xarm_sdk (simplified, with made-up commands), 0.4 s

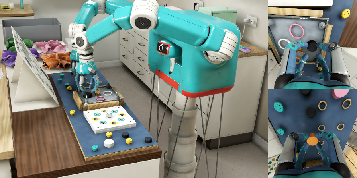R 445 -273 57, -1 0 -100, -62 78 1, 25, tips 0 -18 122, 19 0 122, 0 20 122, -20 0 122. L 477 -24 81, -1 -1 -100, 71 71 -2, 37, tips 0 25 122, 25 0 122, 0 -25 122, -25 0 122. Base. Camera 847 1300 656, -37 -84 -39, -92 39 3
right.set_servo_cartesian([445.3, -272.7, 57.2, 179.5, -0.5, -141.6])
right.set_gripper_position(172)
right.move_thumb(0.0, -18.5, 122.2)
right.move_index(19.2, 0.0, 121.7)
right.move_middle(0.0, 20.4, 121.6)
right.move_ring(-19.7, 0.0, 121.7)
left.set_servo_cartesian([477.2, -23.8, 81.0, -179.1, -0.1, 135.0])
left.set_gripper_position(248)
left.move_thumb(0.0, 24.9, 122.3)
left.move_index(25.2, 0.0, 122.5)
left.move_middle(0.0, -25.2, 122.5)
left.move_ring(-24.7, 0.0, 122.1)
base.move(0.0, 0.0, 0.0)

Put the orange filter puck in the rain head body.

right.set_servo_cartesian([439.1, -180.8, 87.5, 179.5, -0.5, -141.6])
right.set_gripper_position(72)
right.move_thumb(0.0, -5.5, 115.2)
right.move_index(0.2, 0.0, 111.9)
right.move_middle(0.0, 1.5, 111.9)
right.move_ring(-0.8, 0.0, 111.9)
left.set_servo_cartesian([483.0, 39.2, 112.3, -179.1, -0.1, 135.0])
left.set_gripper_position(304)
left.move_thumb(0.0, 29.5, 123.3)
left.move_index(28.7, 0.0, 123.5)
left.move_middle(0.0, -28.8, 123.5)
left.move_ring(-29.3, 0.0, 123.0)
